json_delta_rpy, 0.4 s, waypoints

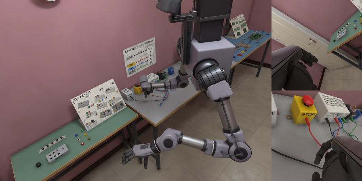R 338 -394 77, 1 26 -97, -30 -92 -25, 7, tips 15 30 108, 22 62 110, 5 43 74, -11 40 66, -27 37 59. L 442 383 263, 43 27 -86, -89 26 -36, 96, tips 15 12 123, 26 -105 124, 5 -106 125, -16 -106 122, -40 -102 103. Base. Camera 351 886 1067, 5 -82 -58, -99 2 -12

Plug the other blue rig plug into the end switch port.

{"right": {"position": {"x": -58.7, "y": 6.0, "z": -7.5}, "rotation": {"roll": -6.3, "pitch": 0.3, "yaw": 23.1}, "thumb": {"thumb_x": -0.1, "thumb_y": 0.1, "thumb_z": 0.0}, "index": {"index_x": 0.1, "index_y": -0.1, "index_z": -0.5}, "middle": {"middle_x": 0.0, "middle_y": 0.1, "middle_z": -0.2}, "ring": {"ring_x": -0.1, "ring_y": -0.2, "ring_z": -0.5}, "little": {"little_x": -0.3, "little_y": -0.2, "little_z": -0.5}}, "left": {"position": {"x": -0.1, "y": 0.0, "z": 0.0}}}
